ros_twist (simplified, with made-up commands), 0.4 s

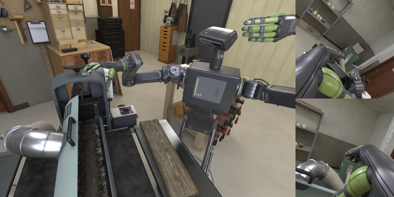R 502 -467 453, 69 -24 -69, 47 -58 67, 96, tips 15 -12 123, 21 106 124, 4 106 125, -13 107 122, -28 104 102. L 311 71 726, -16 -98 -11, -99 16 6, 96, tips 15 12 123, 21 -106 124, 4 -106 125, -13 -107 122, -28 -104 102. Camera 998 4 769, -79 -34 -52, -42 91 5

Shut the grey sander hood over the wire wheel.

right_twist: {linear: {x: 0.213, y: 0.065, z: -0.079}, angular: {x: -0.12, y: 0.43, z: -0.17}}
right_gripper: {position: 0.096}
right_thumb: {thumb_x: 0.000, thumb_y: 0.000, thumb_z: 0.000}
right_index: {index_x: 0.000, index_y: 0.000, index_z: 0.000}
right_middle: {middle_x: 0.000, middle_y: 0.000, middle_z: 0.000}
right_ring: {ring_x: 0.000, ring_y: 0.000, ring_z: 0.000}
right_little: {little_x: 0.000, little_y: 0.000, little_z: 0.000}
left_twist: {linear: {x: 0.003, y: 0.001, z: -0.001}, angular: {x: 0.00, y: 0.00, z: 0.00}}
left_gripper: {position: 0.096}
left_thumb: {thumb_x: 0.000, thumb_y: 0.000, thumb_z: 0.000}
left_index: {index_x: 0.000, index_y: 0.000, index_z: 0.000}
left_middle: {middle_x: 0.000, middle_y: 0.000, middle_z: 0.000}
left_ring: {ring_x: 0.000, ring_y: 0.000, ring_z: 0.000}
left_little: {little_x: 0.000, little_y: 0.000, little_z: 0.000}
